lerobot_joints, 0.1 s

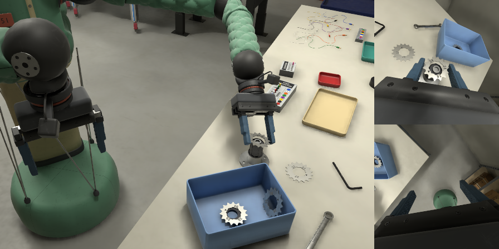R joints 100 22 -86 78 -83 99 -123, 887 -9 243, 0 0 -100, 0 -100 0, 110. L joints 55 69 -55 104 66 -38 27, 880 448 81, 77 -31 -55, -26 -95 17, 58. Torso joints 586. Camera 1383 -39 690, -67 37 -64, 48 88 1
{"right_j1.pos": 99.9, "right_j2.pos": 21.7, "right_j3.pos": -86.3, "right_j4.pos": 78.2, "right_j5.pos": -82.8, "right_j6.pos": 98.7, "right_j7.pos": -122.6, "right_grip.pos": 100, "left_j1.pos": 54.9, "left_j2.pos": 69.1, "left_j3.pos": -55.5, "left_j4.pos": 104.5, "left_j5.pos": 65.7, "left_j6.pos": -38.1, "left_j7.pos": 26.8, "left_grip.pos": 53, "t1.pos": 586.2}

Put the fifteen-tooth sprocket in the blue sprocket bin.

{"right_j1.pos": 100.0, "right_j2.pos": 21.7, "right_j3.pos": -86.3, "right_j4.pos": 78.2, "right_j5.pos": -82.7, "right_j6.pos": 98.8, "right_j7.pos": -122.6, "right_grip.pos": 100, "left_j1.pos": 57.4, "left_j2.pos": 69.1, "left_j3.pos": -55.0, "left_j4.pos": 104.8, "left_j5.pos": 68.2, "left_j6.pos": -41.7, "left_j7.pos": 26.2, "left_grip.pos": 46, "t1.pos": 585.4}
